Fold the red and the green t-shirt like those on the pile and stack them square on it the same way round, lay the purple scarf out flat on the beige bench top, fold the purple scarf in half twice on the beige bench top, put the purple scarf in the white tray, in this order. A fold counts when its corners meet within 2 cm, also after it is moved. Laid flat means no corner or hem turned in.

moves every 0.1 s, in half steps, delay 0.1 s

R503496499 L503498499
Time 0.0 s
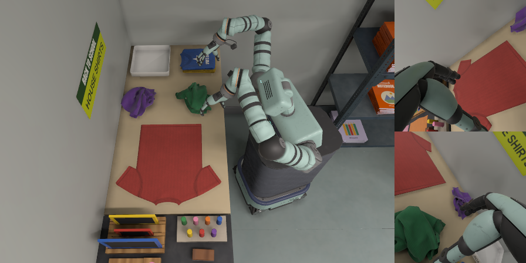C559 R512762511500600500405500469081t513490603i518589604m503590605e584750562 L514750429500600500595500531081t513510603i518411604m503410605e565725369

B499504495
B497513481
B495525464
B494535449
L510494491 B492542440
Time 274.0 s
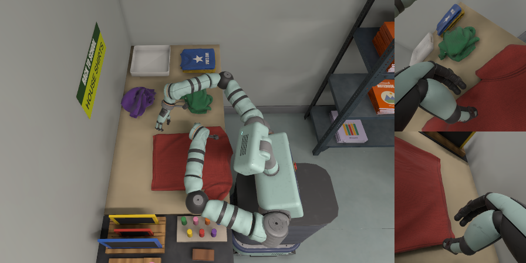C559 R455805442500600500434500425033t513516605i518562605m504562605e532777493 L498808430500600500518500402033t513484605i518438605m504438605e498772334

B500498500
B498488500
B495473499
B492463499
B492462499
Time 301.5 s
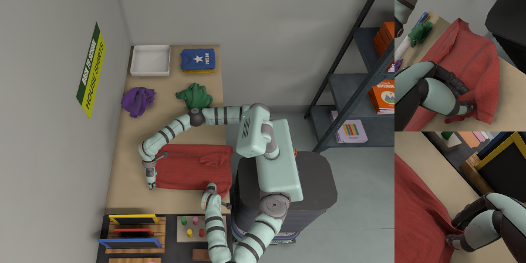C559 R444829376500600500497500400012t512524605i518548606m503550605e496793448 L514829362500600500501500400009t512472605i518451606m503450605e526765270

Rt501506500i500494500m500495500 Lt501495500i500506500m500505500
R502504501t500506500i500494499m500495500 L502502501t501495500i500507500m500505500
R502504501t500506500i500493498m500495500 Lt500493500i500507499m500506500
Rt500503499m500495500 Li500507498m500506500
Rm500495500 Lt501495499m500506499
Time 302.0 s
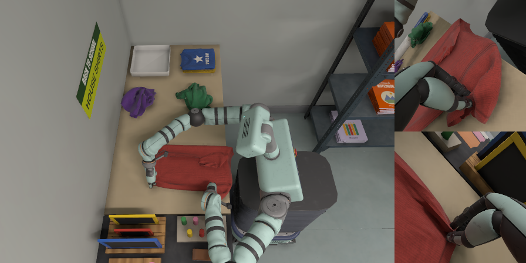C559 R444829376500600500497500400003t512527606i518542605m503544606e496793447 L514829362500600500501500400000t512468606i518456606m503456606e526765270

Rt501504499i500498499 L500504500t501490497i499507497
Rt501513497i499495498m500498498 Lt502480494i498512495m501507497
Rt502521494i498491496m501497497 Lt503473490i497516493m501509496
Rt503526490i498487494m501495496 Lt504471489i497517492m501509495
Lm502510495
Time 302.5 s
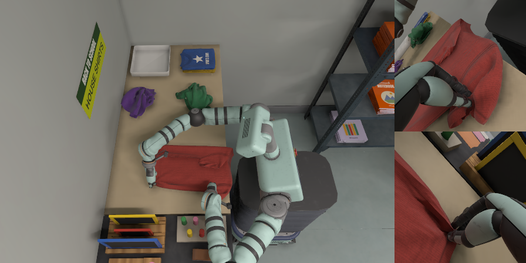C559 R444829376500600500497500400001t512529605i517542605m504543605e496793447 L514829362500600500501500400000t511467606i519459605m502458606e526765270

Lt505471488
L500502500
hold
hold
hold
hold
L502504501
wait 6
R501498503 L503492503
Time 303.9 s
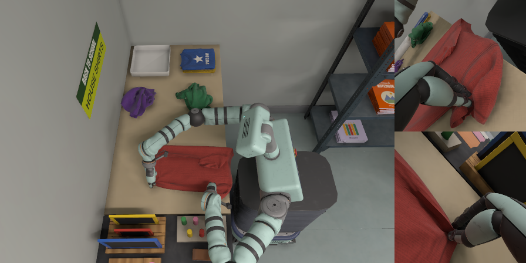C559 R444829376500600500497500400001t512530605i517542605m504543605e496793447 L514829362500600500501500400000t512467606i518459605m507457607e526765270

R501490504 L504480506
R502482507m500492496 L504468512
R503476510 L505458516
R505476510 L506458521
R502478511 L504460525
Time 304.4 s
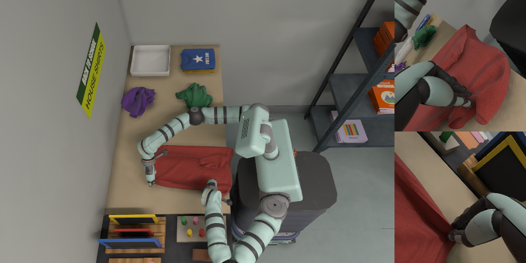C559 R443825377500600500497500400001t512530605i517542605m504543606e496791448 L514821364500600500501500400000t511467606i518459605m507457607e526762271

R502480513 L503462528
R501482515 L504464531
R501482517 L505468534
R502484518 L504472537
R502486520 L504478539
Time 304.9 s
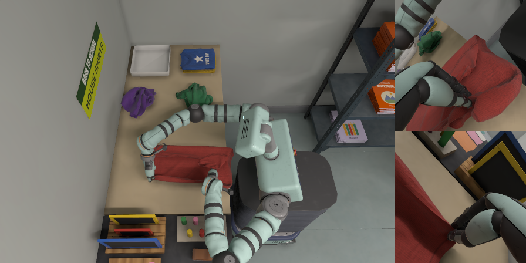C559 R443821381500600500497500400001t512530605i517542605m504543606e496789451 L515812373500600500501500400000t511467606i518459605m507457607e522757277

R501488522 L503484541
R502488524 L504488544
R502490526 L504492546e474486546
R500494523 L502496543
R502498520 L503500541
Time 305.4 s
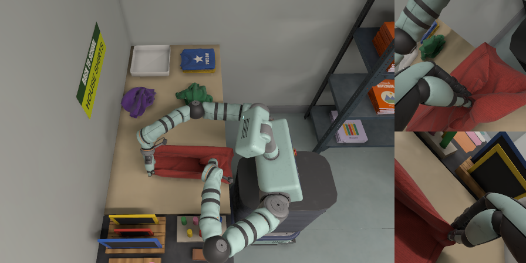C559 R443818388500600500497500400001t512530605i517542605m504543606e496788456 L515809386500600499501499400000t511467606i518459605m507457607e513751291

R503504516 L502512539
R504510514 L500524536
R502514511 L502530532
R502518507 L504534527
R503520503 L504536520
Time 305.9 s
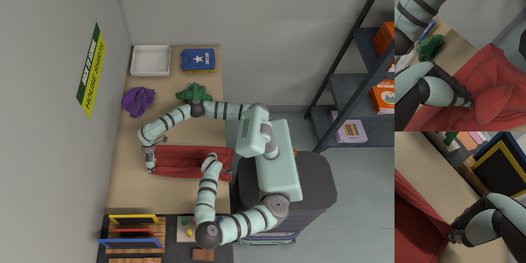C559 R443821391500600500497500400001t512530605i517542605m504543606e497790459 L515815394500600499501499400000t512467606i518459605m507457607e508753300

R504520499 L503536516
R503518499 L503530510
R503512499 L502520505
R502504501 L502508501
hold
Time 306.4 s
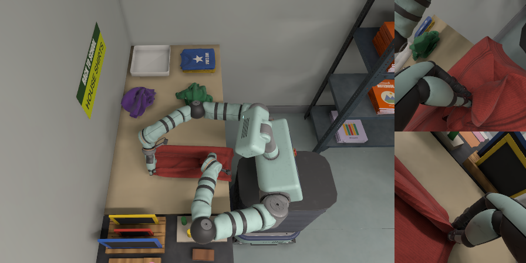C559 R443826391500600500497500400000t512530605i517542605m504543606e497793459 L515823398500600500501500400000t512467606i518458605m507457607e504758305

L502498501
hold
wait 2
R504498499 L503498499
L503498497
R503498499
